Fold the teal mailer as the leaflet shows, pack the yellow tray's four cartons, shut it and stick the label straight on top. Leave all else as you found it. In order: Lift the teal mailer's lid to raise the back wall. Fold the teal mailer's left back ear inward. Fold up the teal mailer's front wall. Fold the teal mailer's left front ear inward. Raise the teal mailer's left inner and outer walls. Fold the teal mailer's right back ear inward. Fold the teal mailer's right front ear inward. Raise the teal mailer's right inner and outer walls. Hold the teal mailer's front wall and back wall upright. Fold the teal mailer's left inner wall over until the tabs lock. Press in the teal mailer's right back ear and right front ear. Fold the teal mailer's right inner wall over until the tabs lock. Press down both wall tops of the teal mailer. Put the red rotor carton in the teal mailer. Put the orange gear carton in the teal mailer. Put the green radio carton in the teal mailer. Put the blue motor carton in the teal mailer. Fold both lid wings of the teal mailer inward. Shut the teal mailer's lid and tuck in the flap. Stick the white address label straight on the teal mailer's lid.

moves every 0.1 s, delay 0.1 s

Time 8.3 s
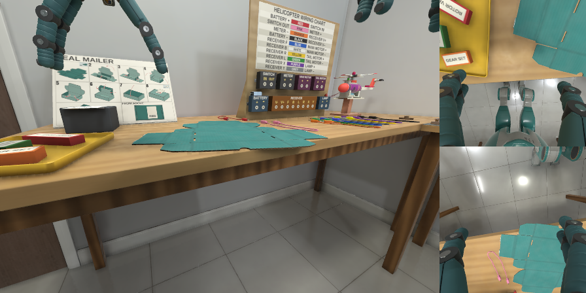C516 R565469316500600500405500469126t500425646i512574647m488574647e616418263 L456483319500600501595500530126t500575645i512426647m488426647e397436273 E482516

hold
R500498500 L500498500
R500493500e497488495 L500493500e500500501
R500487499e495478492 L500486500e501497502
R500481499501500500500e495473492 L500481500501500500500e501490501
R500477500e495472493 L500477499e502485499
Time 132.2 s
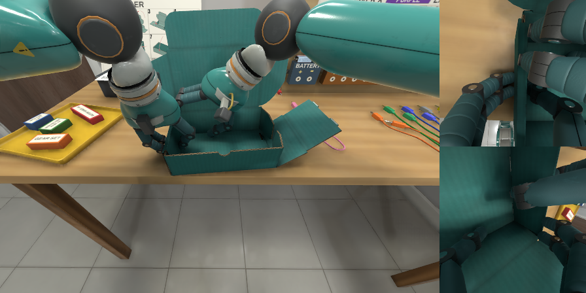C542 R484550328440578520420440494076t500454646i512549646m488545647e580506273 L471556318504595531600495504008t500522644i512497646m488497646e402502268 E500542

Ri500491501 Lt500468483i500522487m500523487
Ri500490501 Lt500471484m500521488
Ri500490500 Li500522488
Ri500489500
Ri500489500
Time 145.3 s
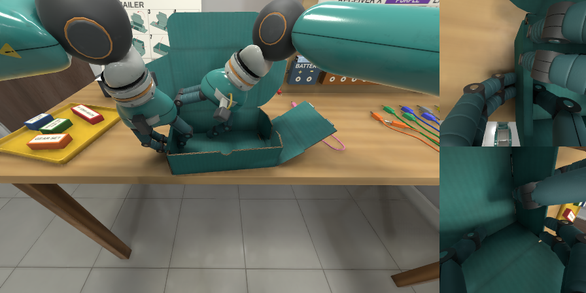C542 R484551328442579519419442494079t500453646i512551646m488547646e578504274 L471556319507594532600491504004t500521645i512499645m488500645e400502267 E500542

R505510501501500490500i500479501m500493501
R505511501501500490500i500477501
R505512501501500491500i500476500m500492500
R506513501501501492500i500475500m500492500
Ri500473499m500491500 Lt500488495m500507497
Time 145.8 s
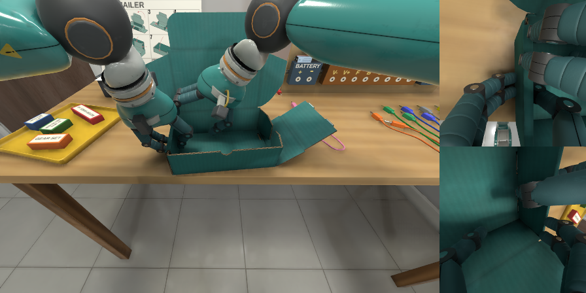C542 R485550329448582521415448492079t500453646i512552646m488547647e577502276 L471556319507594532600491504004t500521645i512499645m488500645e400502267 E500542

Ri500472499
Ri500471499
Ri500470499m500491500
Ri500470499m500491500
Ri500469499
Ri500468499m500491500 Lt500489496i500504498m500506498
Ri500467498m500491500 Lt500491497i500503498m500504498
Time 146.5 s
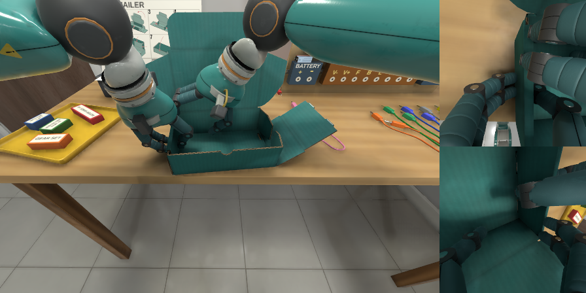C542 R484550329448583522415448492077t500453646i512550646m488546647e577502276 L471556319507594532600491504005t500521645i512499645m488500645e400502267 E500542

Ri500467498 Lt500492498i500502499m500503499
R507515501i500466497 Lt500493498
Ri500466497 Lt500493498i500501500m500502499
Lt500494498
Ri500466496
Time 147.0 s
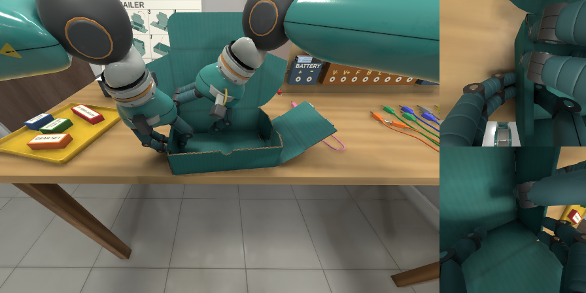C542 R484550329448583522415448492076t500453646i512548646m488544647e577502276 L471556319507594532600491504006t500522645i512499645m488500645e400502267 E500542

Ri500465496m500493499 Li500501500
R508517501 Lm500502500
R509518501t500501499i500465496 Lm500501500
R509519501i500465496
R509520501m500495500 Li500501500
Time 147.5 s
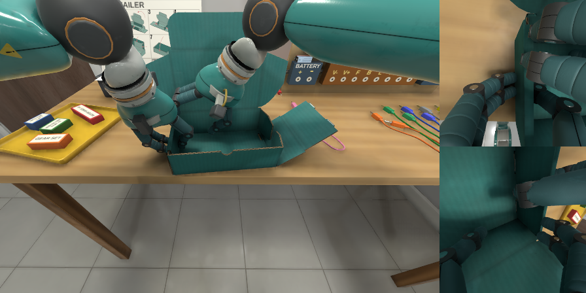C542 R484550329448582522415448492074t500454645i512547646m488543646e577502276 L471556319507594532600491503006t500522645i512498645m488499646e400502267 E500542

R510521501i500464496
R510522501
Ri500463496m500495500
Rm500496500
Ri500462496
hold
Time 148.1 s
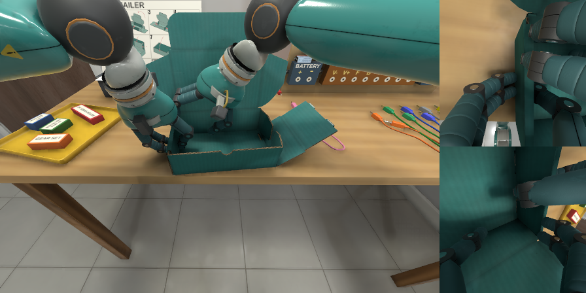C542 R484550329447582522416447491075t500454645i512548646m488544646e578503276 L471556319507594532600491503006t500522645i512498646m488499646e400502267 E500542

R509520501t500495500i500465497m500500501 Lt500493497i500502499m500503499
R507512500t500491500i500470499m500506500 Lt500488495i500505497m500506497
R505504499i500470500m500508501 L499501501t500487495i500506497m500507497
R502498499i500471500m500508500 L499501501t500486495i500507497m500508497
R503494499500500494500i500474499
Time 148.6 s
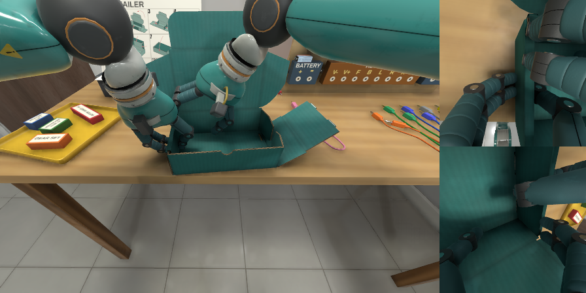C542 R484548328449584522414450493084t500446645i512542648m488551647e577501276 L471556318507594532600491503005t500522645i512500645m488500645e400502267 E500542

R512490499501500489500i500481498m500503499 Li500505498
R522486499502500484500i500487498
R527484499503500481500i500493499 Li500502499m500509495
R526486500503500481500i500520500 Li500505498
R526492501502500481500i500526500
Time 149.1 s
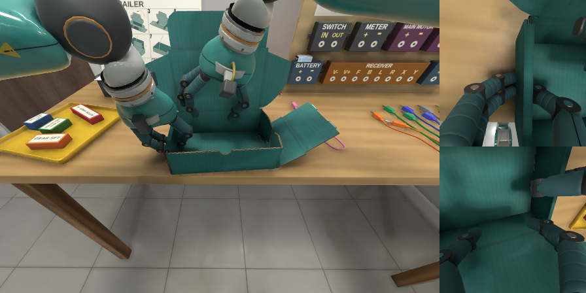C542 R495541328473593526404475491080t500445645i512530648m488554646e578491281 L471556319507594532600492503005t500521645i512499645m488500646e400502266 E500542

R526497503502500481500i500523499
R526502505502500481500i500513499
R525505506502500482500i500506499
R518507505501500486500
R511508503501500491500
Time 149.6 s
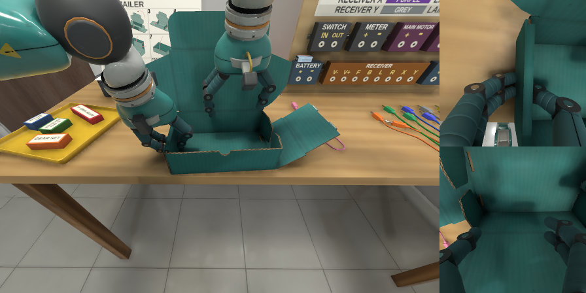C542 R509541331504596529401507490091t500446645i512553647m488554646e575484284 L471556319507594532600492503005t500521645i512499645m488499646e400502266 E500542

R508509502501500494500
R506509502500500496500
R503506501500500498500
R501503500
hold
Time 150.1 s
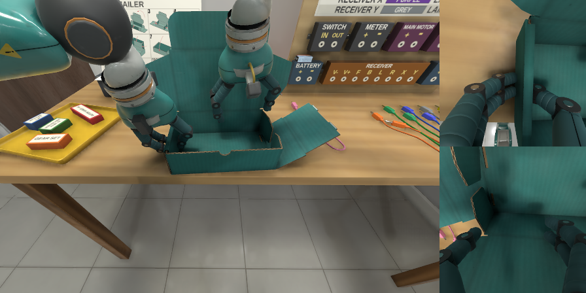C542 R512544332510595531401514490091t500445645i512554647m488554646e574484284 L471556319507594532600492503005t500521645i512499645m488499646e400502266 E500542

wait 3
R500502500 L501502499
L501502498
R500502499
hold
hold
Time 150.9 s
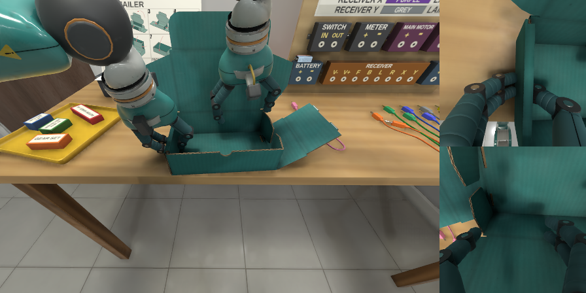C542 R512544331510595530401514490091t500445645i512554647m488554646e575485284 L471556318507594532600491503004t500521645i512499645m488500646e400502266 E500542

hold
R501502496500502499500
R501504492500503499500
R500505493500502500500
R500505497
R501505500
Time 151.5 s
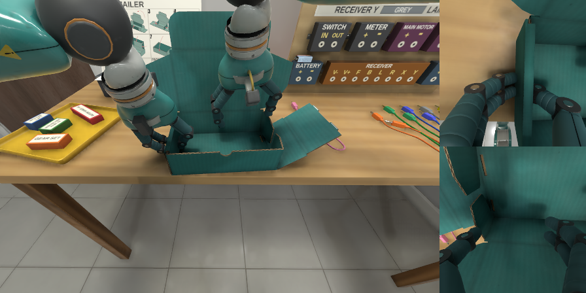C542 R512546329511595530401514493091t500445645i512554647m488554646e575486284 L471556318507594532600491503004t500521645i512499645m488500646e400502266 E500542

R500505500
R500505500
R500506500
Rt500500501
hold
